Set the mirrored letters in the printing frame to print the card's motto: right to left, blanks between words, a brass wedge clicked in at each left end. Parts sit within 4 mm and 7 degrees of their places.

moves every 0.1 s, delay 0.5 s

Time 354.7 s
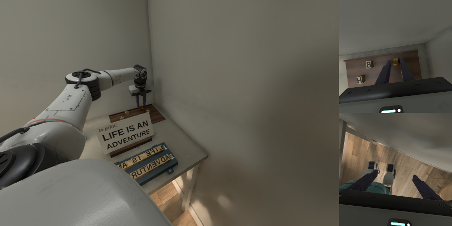C534 R571560235500600500571500429128e609505171 L452604430485595525586500552033e432536344 E545534

hold
hold
hold
L499500499
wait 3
L500488500
L500476500
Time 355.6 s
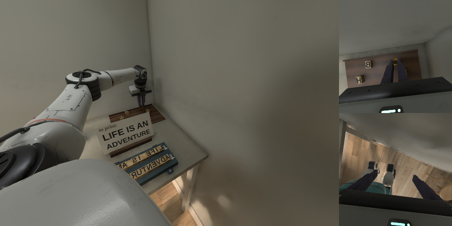C534 R571560235500600500571500429128e609505171 L452605430485595525586500552013e432536344 E545534

L500473500
L500477500
L500487500
L500496500
hold
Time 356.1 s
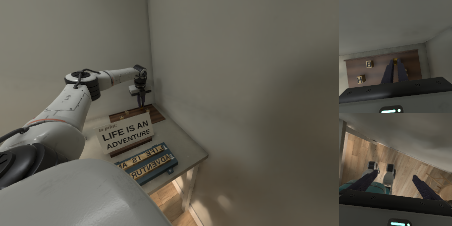C534 R571560235500600500571500429128e609505171 L452603430485595526586500552013e432535344 E545534

hold
B496500500
B486500500
B472500500
B459500500
